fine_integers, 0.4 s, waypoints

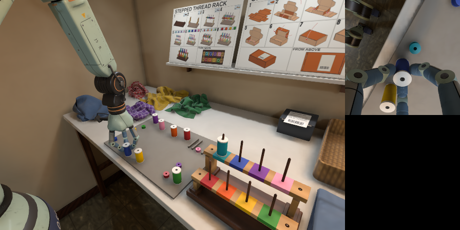R 348 91 834, 0 0 -100, 100 0 0, 26, tips 0 -21 146, 18 11 147, -19 11 147. Base. Camera 108 -431 1228, 62 64 -46, 69 -72 -8
34827,9052,83371,-22188,-22231,22,2592,0,-2077,14650,1768,1058,14686,-1876,1051,14663,0,0,0

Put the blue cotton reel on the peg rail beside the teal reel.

34971,8493,85807,-22189,-22234,18,842,0,-1411,14408,827,520,14249,-1018,551,14265,0,0,0
